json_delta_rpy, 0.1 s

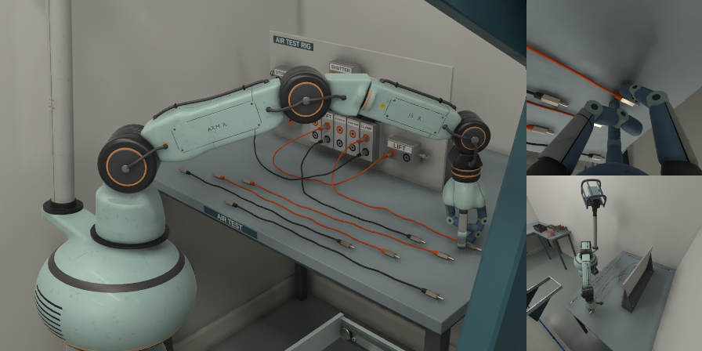R 496 -460 15, 1 -4 -100, 2 -100 4, 26, tips 0 28 102, 15 9 147, -15 9 147. Base. Camera -644 -1115 778, 59 68 -43, 74 -67 -4

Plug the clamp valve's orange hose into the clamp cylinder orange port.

{"arm": {"grip": 0.12, "index": {"index_x": -6.0, "index_y": -4.0, "index_z": -6.0}, "middle": {"middle_x": 7.1, "middle_y": -4.1, "middle_z": 0.8}}}
